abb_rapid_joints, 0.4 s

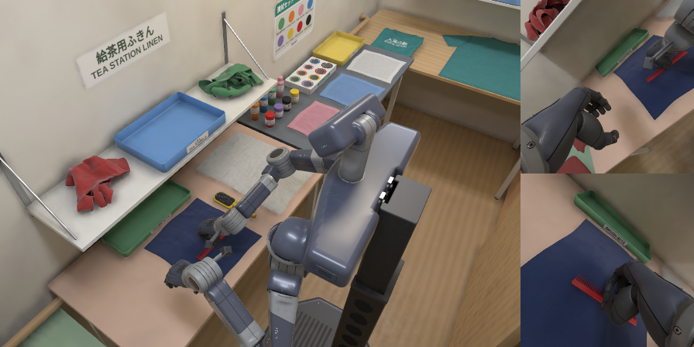R joints -4 59 -90 79 22 -84 92, 465 98 20, 1 0 -100, 100 -6 1, 0, tips 18 39 106, 20 51 107, 7 43 68, -10 41 61, -22 40 55. L joints 105 55 -74 129 67 -85 3, 350 331 186, 0 0 -100, -98 18 0, 42, tips 15 -19 124, 21 -75 125, 4 -75 125, -12 -76 122, -28 -77 110. Torso joints 629. Base. Camera -138 729 1279, 36 -59 -72, -85 -52 0
T_ROB_R: MoveAbsJ [-4.2,58.8,-90.4,78.8,21.7,-84.0,92.1], vmax, fine, tool0;
T_ROB_R: g_MoveTo 0.0;
T_ROB_R: Set_thumb [17.5,39.1,105.6];
T_ROB_R: Set_index [19.5,51.0,107.2];
T_ROB_R: Set_middle [6.6,43.5,68.3];
T_ROB_R: Set_ring [-9.9,41.1,60.8];
T_ROB_R: Set_little [-21.5,40.4,55.2];
T_ROB_L: MoveAbsJ [104.7,55.1,-74.4,129.0,67.0,-85.2,2.8], vmax, fine, tool0;
T_ROB_L: g_MoveTo 41.7;
T_ROB_L: Set_thumb [15.3,-18.5,124.1];
T_ROB_L: Set_index [20.9,-75.2,125.3];
T_ROB_L: Set_middle [4.2,-75.3,124.8];
T_ROB_L: Set_ring [-12.4,-75.8,121.7];
T_ROB_L: Set_little [-27.6,-77.3,109.5];
Set_torso [629.0];
Set_base [0.0,0.0,0.0];

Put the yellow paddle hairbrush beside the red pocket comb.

T_ROB_R: MoveAbsJ [2.6,59.4,-91.8,90.4,22.4,-89.1,91.2], vmax, fine, tool0;
T_ROB_R: g_MoveTo 18.8;
T_ROB_R: Set_thumb [15.9,21.4,107.4];
T_ROB_R: Set_index [16.3,71.6,107.9];
T_ROB_R: Set_middle [6.6,42.5,72.3];
T_ROB_R: Set_ring [-9.9,39.1,64.0];
T_ROB_R: Set_little [-21.5,40.4,56.7];
T_ROB_L: MoveAbsJ [102.3,52.3,-73.0,128.1,67.3,-87.0,-1.9], vmax, fine, tool0;
T_ROB_L: g_MoveTo 71.7;
T_ROB_L: Set_thumb [15.3,-3.5,124.1];
T_ROB_L: Set_index [20.9,-90.2,125.3];
T_ROB_L: Set_middle [4.2,-90.3,124.8];
T_ROB_L: Set_ring [-12.4,-90.8,121.7];
T_ROB_L: Set_little [-26.6,-89.4,109.5];
